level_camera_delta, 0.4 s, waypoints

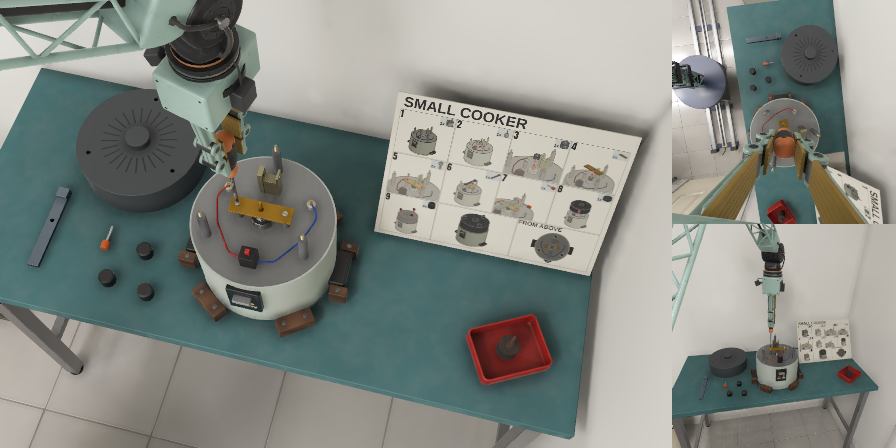R -161 1016 615, -1 100 2, 49 -1 87, 32. Base. Camera 2141, 0 90 44, 100 0 0

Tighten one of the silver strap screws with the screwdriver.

R500500500501484500469 B500500500
